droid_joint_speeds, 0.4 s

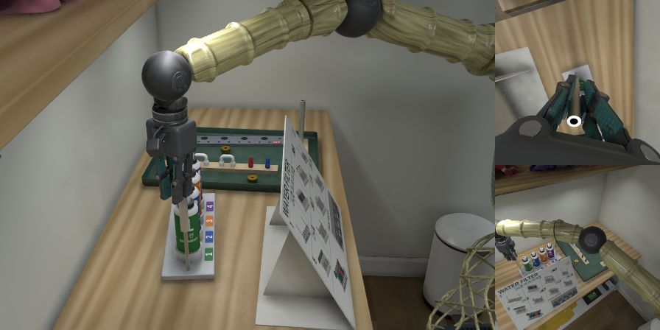R joints 111 -9 52 43 -45 -81 -15, 935 172 1030, 0 0 -100, 82 -58 0, 17. Torso joints 595. Base. Camera 815 1047 1557, -2 -88 -48, -100 2 0

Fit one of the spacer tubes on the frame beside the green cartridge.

[-0.15, 0.02, -0.05, 0.10, -0.09, 0.21, 0.06, 1.00, 0.003, 0.000, 0.000, 0.000]
